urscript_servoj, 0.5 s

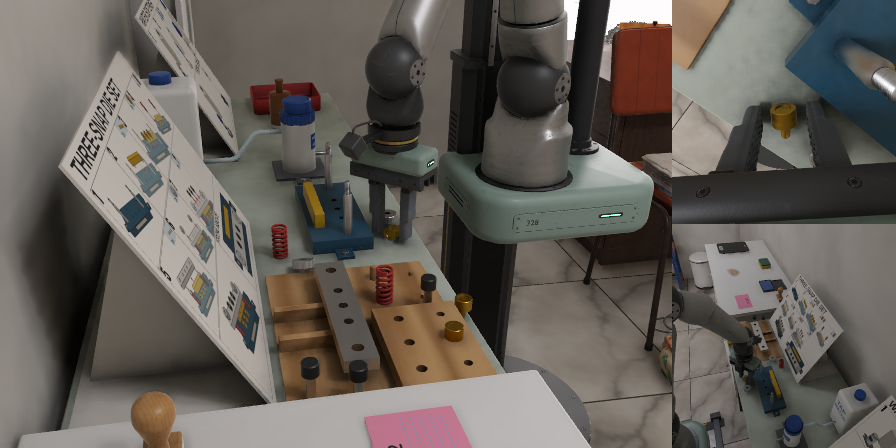R joints 56 13 2 133 -1 35 -8, 247 -288 -8, 0 0 -100, -71 -70 0, 34. Torso joints 406. Camera 1103 -512 421, -89 15 -43, 17 98 -1
servoj([0.9757, 0.2219, 0.0319, 2.3169, -0.0158, 0.6073, -0.1395])
rq_move(176)
set_torso([0.406])

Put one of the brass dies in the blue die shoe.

servoj([0.9801, 0.2253, 0.0334, 2.3249, -0.0089, 0.5861, -0.1481])
rq_move(255)
